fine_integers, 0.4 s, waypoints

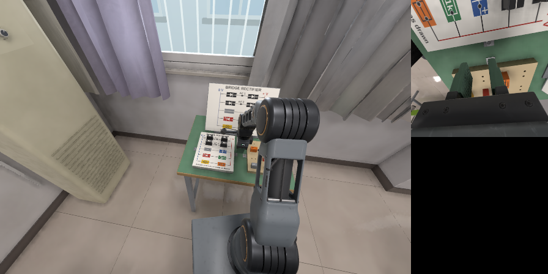R 492 -75 911, 0 0 -100, 96 -27 0, 30. Base. Camera 19 158 1529, 68 -7 -73, -10 -99 0
49240,-7512,91101,24987,19037,50,3020,0,0,0

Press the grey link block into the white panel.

41326,-14196,89675,24988,19051,-32,3020,9,-1,4
